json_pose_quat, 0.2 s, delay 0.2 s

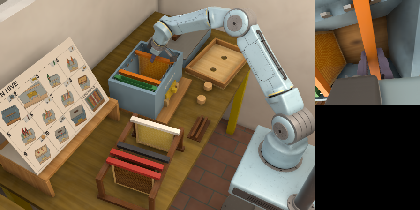R 716 -148 153, 32 3 -95, 8 -100 0, 20. Camera 94 917 1125, 34 -61 -72, -87 -49 0
{"arm": {"position": [0.716, -0.148, 0.153], "rotation": [0.007, -0.986, -0.039, -0.160], "gripper": 0.020}}

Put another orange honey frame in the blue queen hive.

{"arm": {"position": [0.716, -0.148, 0.152], "rotation": [0.007, -0.986, -0.039, -0.159], "gripper": 0.035}}
